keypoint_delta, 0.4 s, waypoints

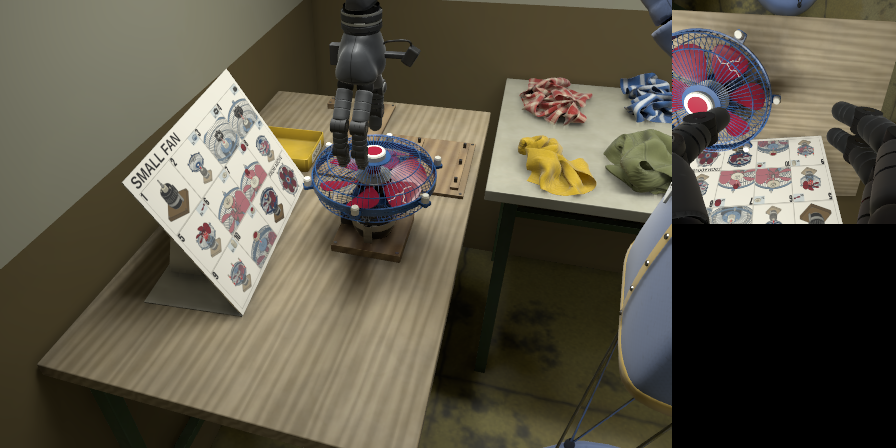R 25 463 806, 0 100 -4, -33 -3 -94, 104, tips 0 -68 177, 15 59 178, -15 59 178. Base. Camera 782, -3 62 78, 100 4 0

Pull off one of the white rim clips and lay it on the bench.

R464529538482502467512499520t500514500i500481500m500481500 B500500500
